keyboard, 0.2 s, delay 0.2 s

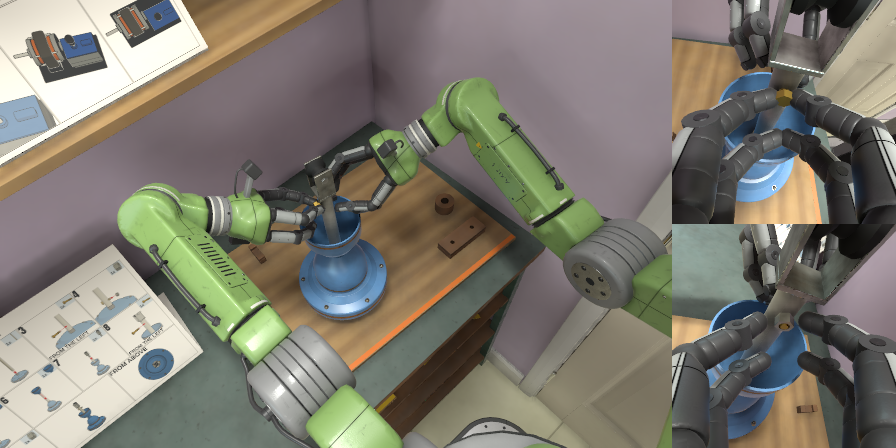R -73 629 494, -85 45 -27, -47 -43 77, 23, tips 19 -20 147, 18 19 147, -18 19 146, -18 -19 147. L -120 629 456, 78 54 31, 50 -24 -83, 6, tips 18 11 146, 18 -11 146, -18 -6 145, -18 3 145. Base. Camera 1786, -10 82 57, 99 12 0

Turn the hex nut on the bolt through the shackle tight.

R> i2 j1 x11 thumb 0 -2 2 index 0 5 3 middle 0 4 3 ring 0 -5 3 L> r1 k1 l1 x6
